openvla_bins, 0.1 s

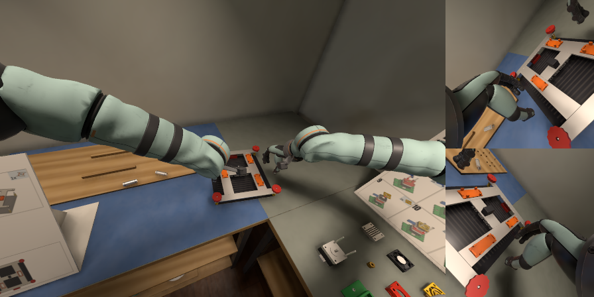R 175 64 542, -3 75 66, -32 -63 71, 41, tips 13 13 104, 20 66 106, 6 66 106. L -29 83 505, -3 74 67, 8 67 -74, 40, tips 13 -13 104, 20 -65 105, 6 -66 105. Base. Head -12 30. Camera 481, 4 -75 -67

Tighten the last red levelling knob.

126 121 135 129 110 112 128 128 128 128 128 128 128 128 128 128 131 138 117 130 112 114 129 128 128 128 128 128 128 128 128 128 128 128 128 128 128
